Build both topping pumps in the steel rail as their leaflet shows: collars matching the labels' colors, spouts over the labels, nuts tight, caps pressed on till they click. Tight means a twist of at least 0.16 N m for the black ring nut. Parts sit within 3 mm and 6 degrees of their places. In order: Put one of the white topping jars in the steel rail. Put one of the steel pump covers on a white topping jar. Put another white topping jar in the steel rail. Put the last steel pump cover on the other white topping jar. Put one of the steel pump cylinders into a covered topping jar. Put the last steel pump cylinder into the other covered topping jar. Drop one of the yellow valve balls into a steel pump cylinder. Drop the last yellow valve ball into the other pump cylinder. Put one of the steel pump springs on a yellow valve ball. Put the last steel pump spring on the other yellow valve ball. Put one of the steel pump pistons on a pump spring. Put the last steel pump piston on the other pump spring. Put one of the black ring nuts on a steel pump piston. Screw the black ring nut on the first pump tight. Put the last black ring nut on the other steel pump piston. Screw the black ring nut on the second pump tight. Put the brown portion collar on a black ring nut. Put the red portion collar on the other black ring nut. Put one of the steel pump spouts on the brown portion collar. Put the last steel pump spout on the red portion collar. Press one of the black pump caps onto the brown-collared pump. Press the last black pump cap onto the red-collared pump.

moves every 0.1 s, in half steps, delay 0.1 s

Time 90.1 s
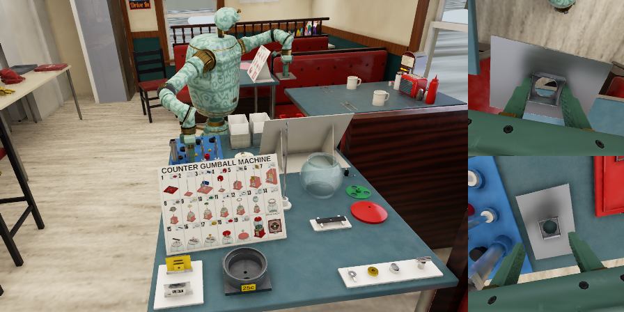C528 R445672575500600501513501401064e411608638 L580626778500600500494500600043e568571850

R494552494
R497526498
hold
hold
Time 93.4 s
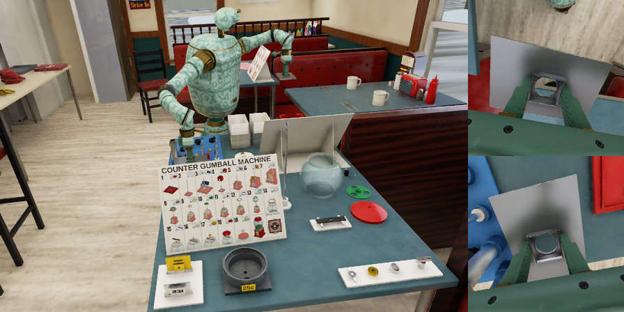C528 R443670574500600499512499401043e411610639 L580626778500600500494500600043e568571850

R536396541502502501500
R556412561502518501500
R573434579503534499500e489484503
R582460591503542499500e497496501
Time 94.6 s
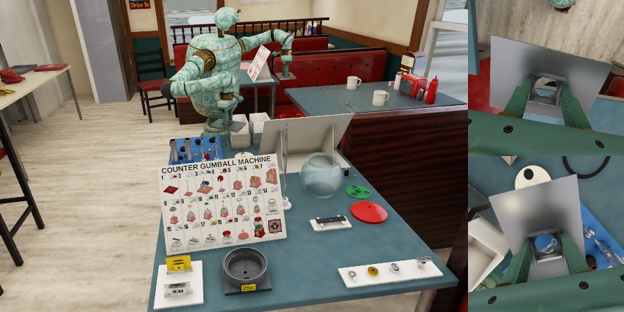C528 R489647623499600499453499412043e417603633 L580626778500600500494500600043e568570850

R557494564502522497500
R551494555501518498500
R550494552501518498500
R561494564503522499500
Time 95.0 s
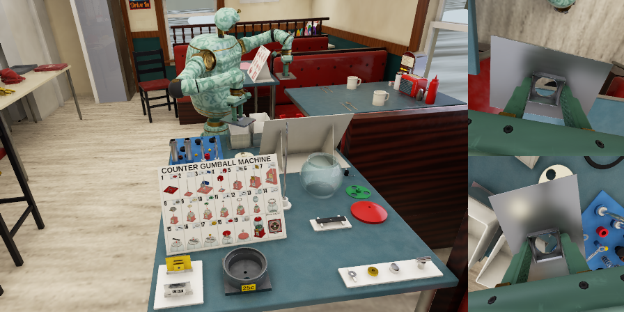C528 R499646634499600499441499419043e428600627 L580626778500600500494500600043e568571850

R578492584503528499500e609546495
R586490593500530500500e623526496
R582490588498528499500e618510500
R563492570501522498500e593502506
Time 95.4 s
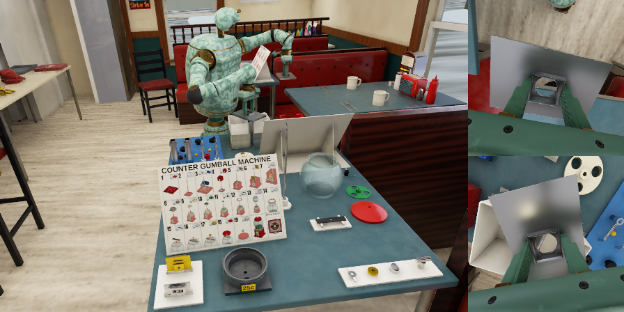C528 R516645652499600500425499434043e449609626 L581626778500600500494500600043e568570850

R544494551501518498500e565498505
R525496528e535496505
Re513498501
hold
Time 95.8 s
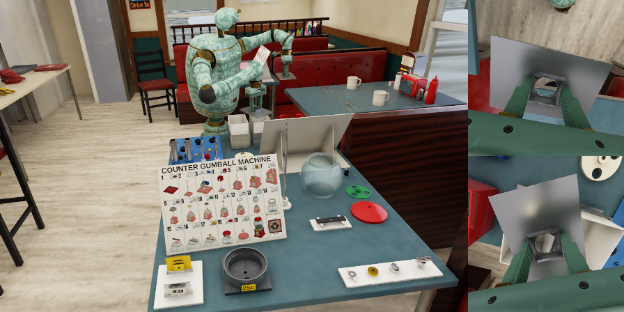C528 R525645661500600500419500442043e464609627 L580626778500600500494500600043e568571850

hold
hold
R499498502500502500500 B499501495
B496502483
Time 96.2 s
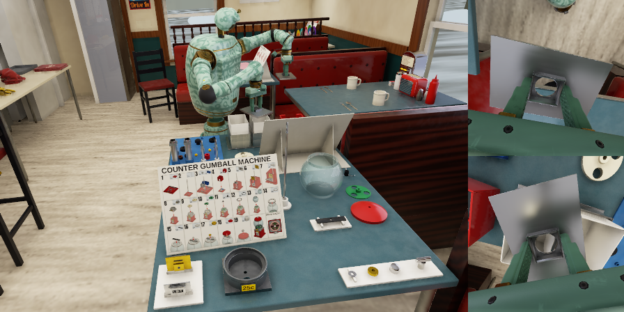C528 R525645661500600500419500442043e464609627 L580626778500600500494500600043e568571850

R497498501500500500500 B493503468
B490505454
B488507442
B486509432
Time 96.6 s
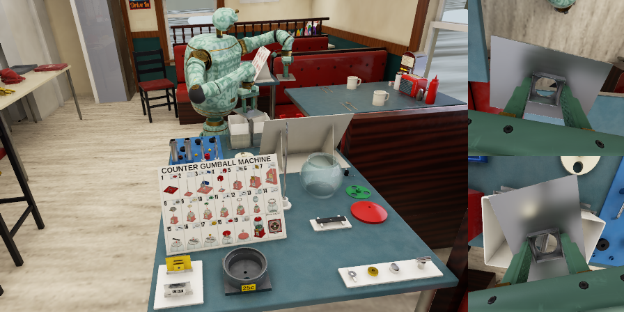C528 R512645658500600500413500451043e451609630 L579626769500600500504500600043e573571843

B484509427
B483509424
B484509427
B486509431
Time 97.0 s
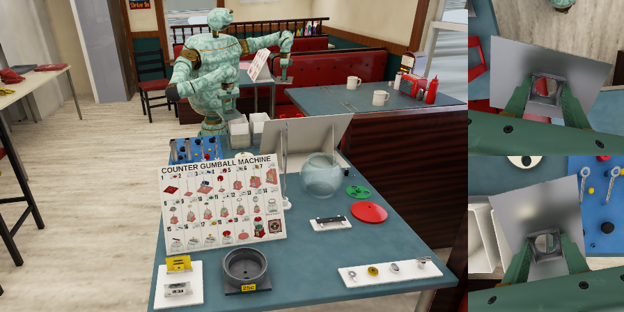C528 R484645656500600500404500470043e420609641 L573626750500600500525500597043e583571824

B487508439
B489506451
B492504465
B496502480
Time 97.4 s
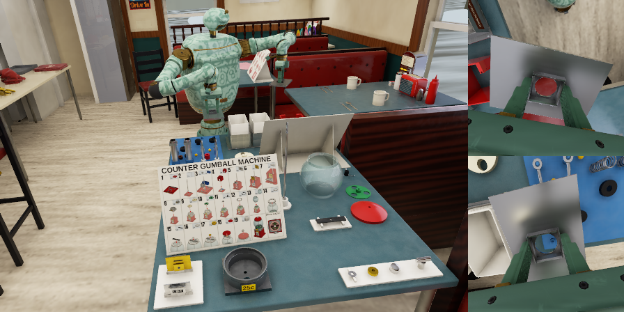C528 R463645658500600500401500486043e396609655 L567626737500600500540500592043e589571807

hold
hold
hold
hold
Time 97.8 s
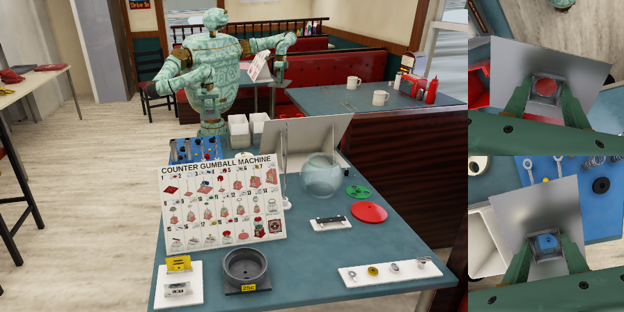C528 R461645658500600500401500489043e391609658 L566626734500600500542500591043e590571803

R517500515
R537506528e538498488
R561510545e561494481
R576510556e578490480
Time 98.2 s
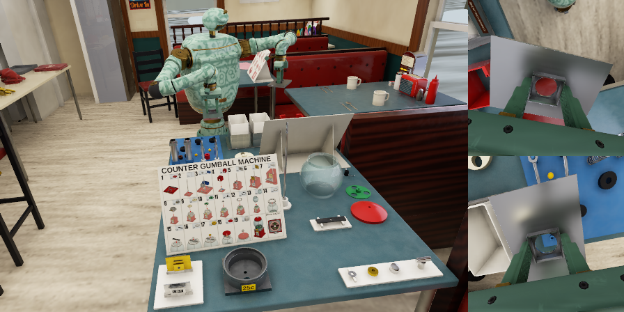C528 R466646662500600500401500489043e395609657 L566626735500600500542500591043e590571803

R578512560e586488483
R576512556e584484486
R558508543e566484492
R538504530e544486497
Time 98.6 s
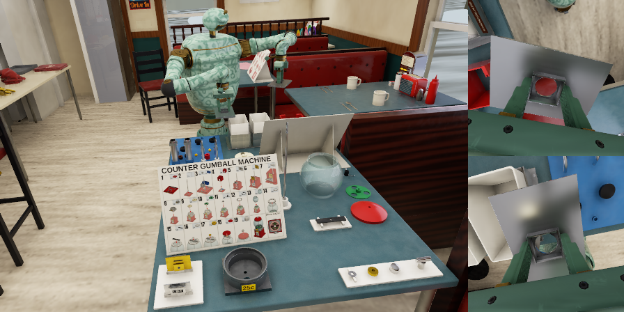C528 R480649673500600500401500488043e412607653 L566626735500600500542500591043e590571803

R518500516
R506498506500498500500
hold
R499498502500500500500
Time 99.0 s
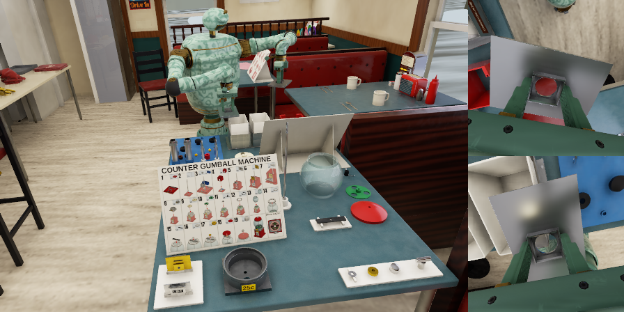C528 R485650677500600500401500488043e419605653 L566626735500600500542500591043e590571803

hold
hold
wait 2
R515500488
R532504475
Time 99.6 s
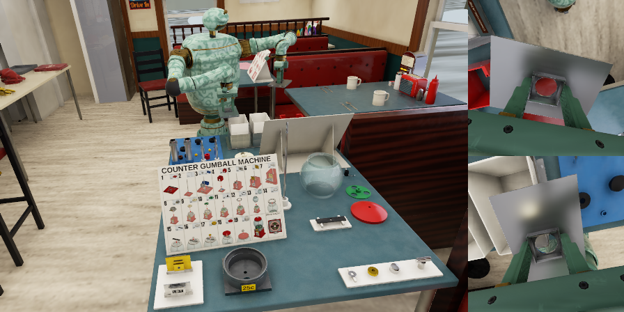C528 R486650677500600500401500488043e419605653 L566626735500600500542500591043e590571803

R543506465500502500500
R546506465
R542506467
R536508473499502497500
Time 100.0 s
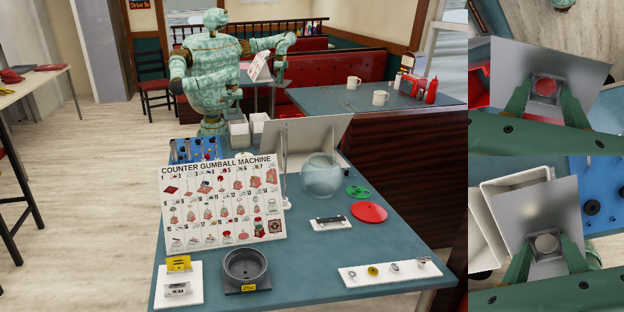C528 R493651670499600500401499489043e424605653 L566626735500600500542500591043e590571803

R525516483
R512522491
R504524498
R499518502
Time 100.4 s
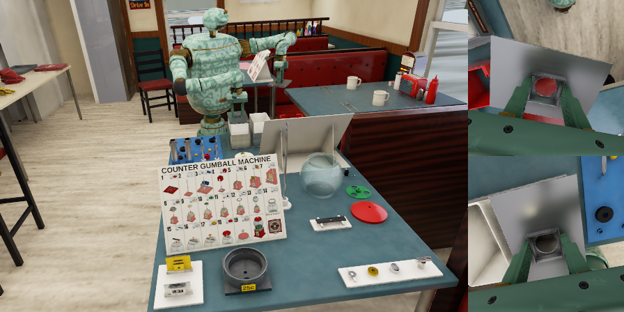C528 R499654666500600500401500490043e428606654 L566626735500600500542500591043e590571803

R499508502
hold
hold
R499502502502500501513 L492502490500514500500
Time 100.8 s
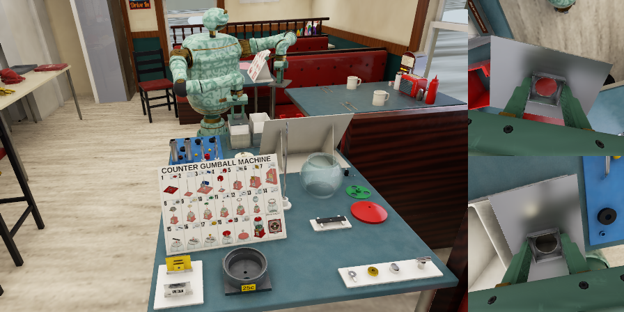C528 R499658666500600499401500490043e428607655 L566626735500600500542500591043e590571803

R499500502 L482506479500528500500
R498490499501500498500 L472512466500546500500
R494476499 L464518456500560500500
R485468498 L457522447500574500500
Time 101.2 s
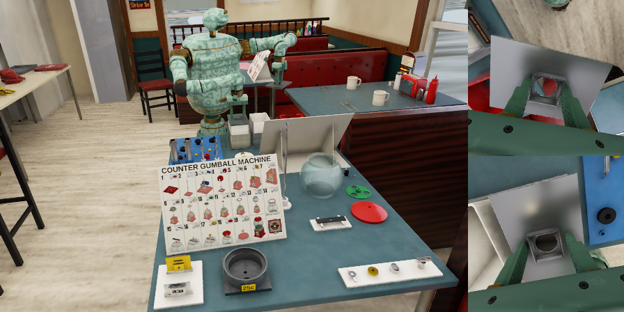C528 R499657666500600500401500490056e428607655 L563628731499600500559500581043e590571798

R470470495 L453524440498584499500
R445480489 L449526438498588499500
R421490484 L448526437498590499500
R402498479 L448526437500588500500
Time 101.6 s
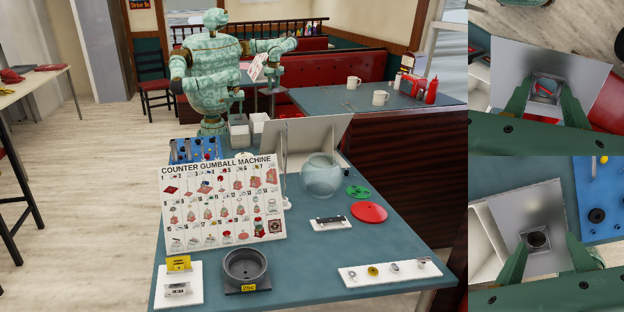C528 R493652665501600500401500490056e422604653 L553633719500600501594500535043e588576782

R393500478 L449526435500590500500
R398502479 L449526435498590499500
R410500482 L449526435497590501500
R435500488 L449526438499588502500e458552431
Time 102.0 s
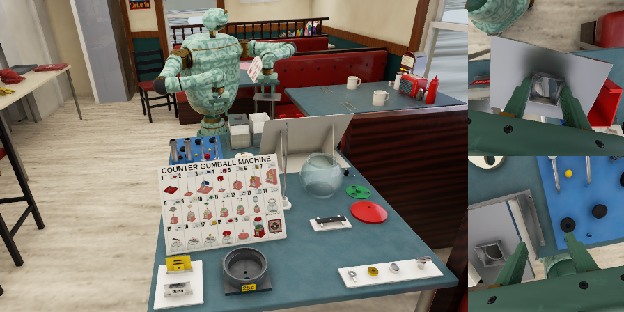C528 R472651660501600500401501490056e400602654 L543639705500600501596500471043e583584765

R456500491 L450528436500588500500
R477500495 L450528436498588499500
L453524440497584501500
R499498502 L457522447497574501500
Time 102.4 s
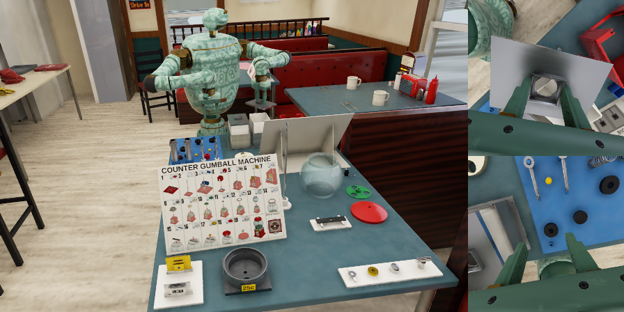C528 R462652658501600500401501490056e390600656 L533644693500600501566501425043e573594751

L465518454498564499500
L475512465498548499500
L482508479498532499500
L490502489498516499500
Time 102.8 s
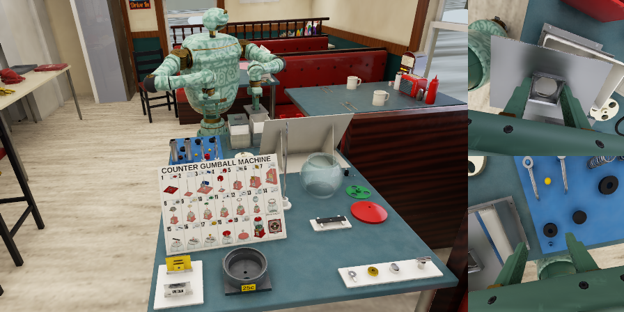C528 R462651658500600500401500490056e390600656 L524649682500600501518501402043e564600743

hold
L500498500
hold
L503498499
L512500484
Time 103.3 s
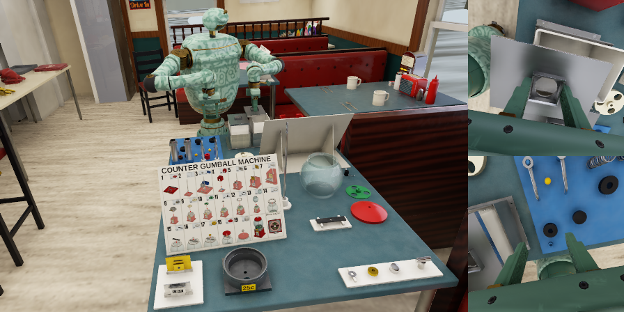C528 R462651658500600500401500490056e390600656 L523650681500600500511500401043e562601742

L523504467
L529506457
L529508457499498502500
L521516470
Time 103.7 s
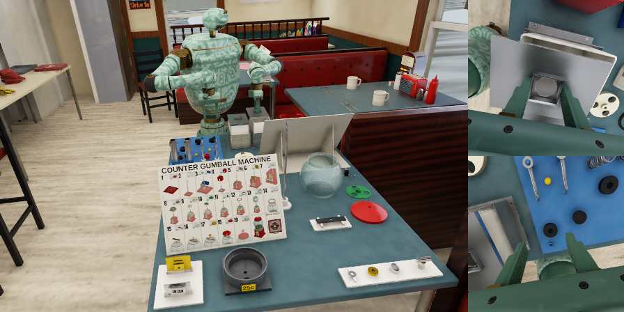C528 R462651658500600500401500490056e390600656 L527651675500600501511501401043e559602740

L511524486
L505524496
L500518500
L499510502
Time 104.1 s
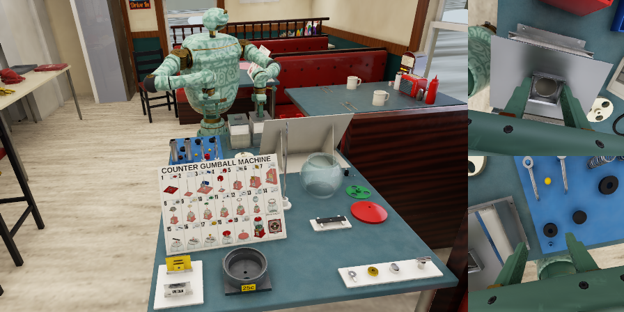C528 R462651658500600500401500490056e390600656 L530655670500600500512500401043e556604738

hold
hold
R491498480500500500490 L500502500501500498513
R479494458 L500500500
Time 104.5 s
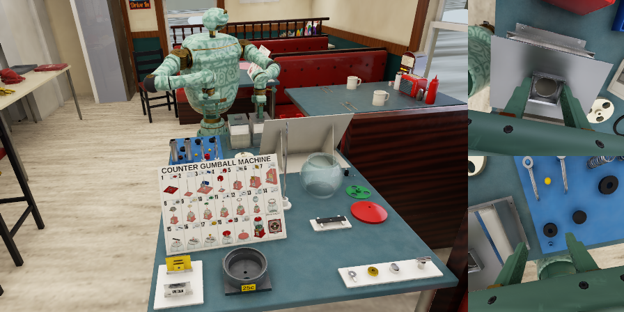C528 R462651658500600500401500490056e390600656 L530657670500600499512499401043e556605739

R467492432 L499488502
R459490415 L501474506
R453488402 L511468521
R450488396 L522470540e540494530
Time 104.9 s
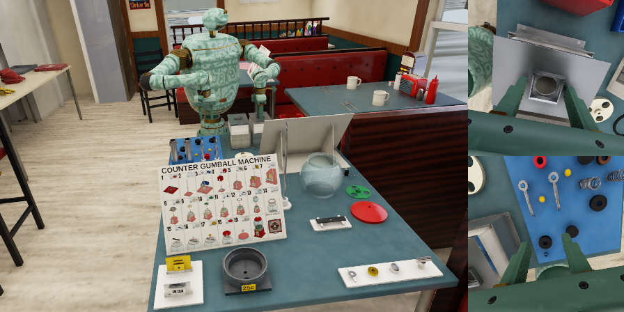C528 R456650645500600500401500490046e385597657 L530655671500600500512500401056e557604738

R450488391 L538482568
R450488391498498499500 L550492590
R451486394 L560500608
R453488402 L562500612
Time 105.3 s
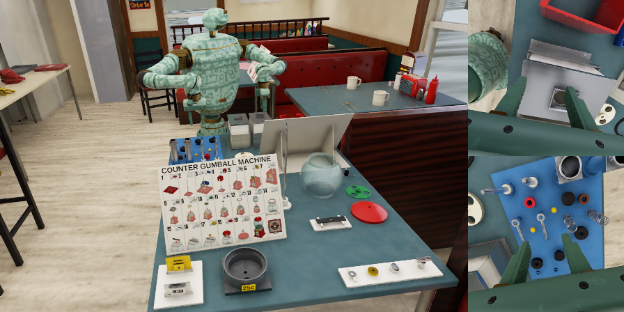C528 R445648623501600501401501489046e382594658 L538651683501600499512499401056e569603749

R459498415 L564500617
R470510434 L563500615
R482524461 L565500618e547500621
R493530481 L565500616e536500624
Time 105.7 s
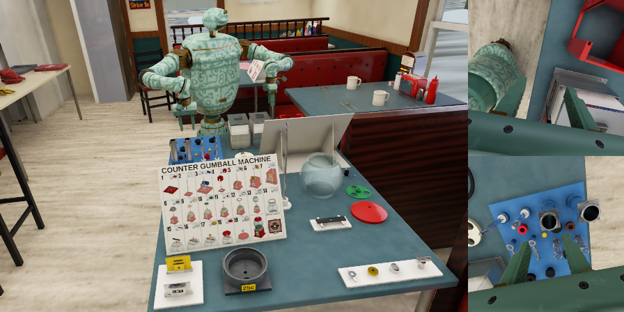C528 R437647607501600501401501489046e386593656 L549651703501600499512499401056e583603772

R499522494 L559500610
R500508500 L552500598
L541500575
L528500553
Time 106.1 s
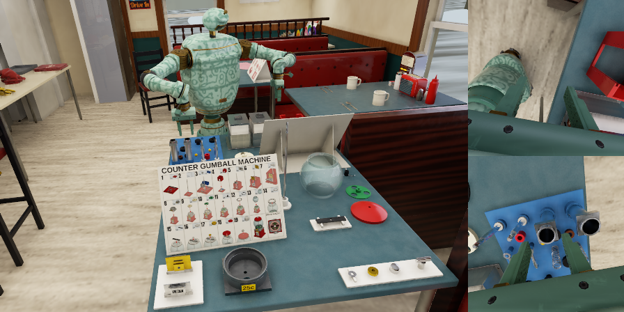C528 R435652603500600501401501489046e387595656 L562651726500600499512499401056e589602796

L514498527
L505500510
hold
hold
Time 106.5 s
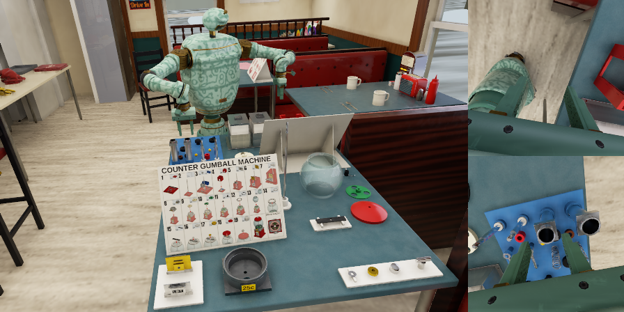C528 R435652603500600500401500489046e387595656 L567651735500600499511499401056e589601804

R499514497
R499530494
R498534496
R500526500
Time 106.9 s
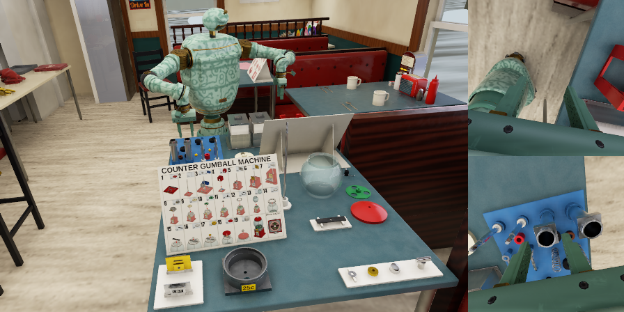C528 R435655602500600500401500489046e388596656 L567651735500600500512500401056e589601804

R502514501
hold
R500500500
R499500502499500502460
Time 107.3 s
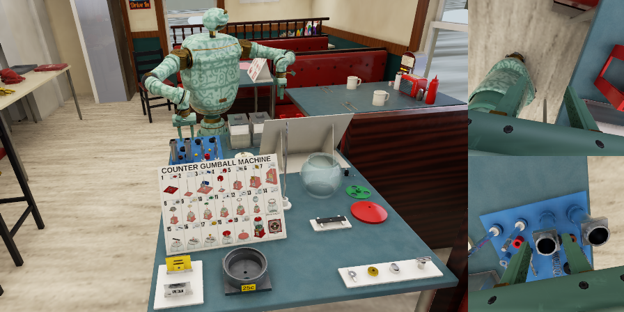C528 R435659602500600500401500489046e388598656 L567651735500600500512500401056e589601804

R499500502500500500460
R499498502500500500460
hold
hold
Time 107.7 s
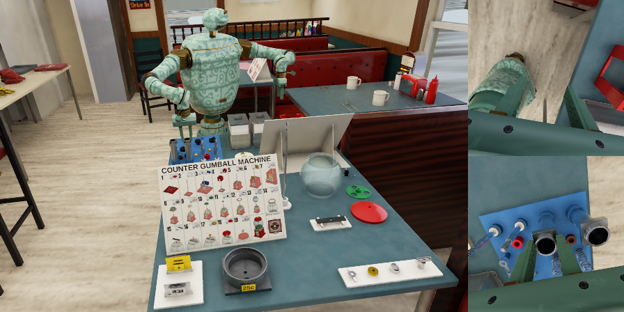C528 R435659602500600500401500489030e388598656 L567651735500600500512500401056e589601804

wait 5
R498496499
hold
hold
hold
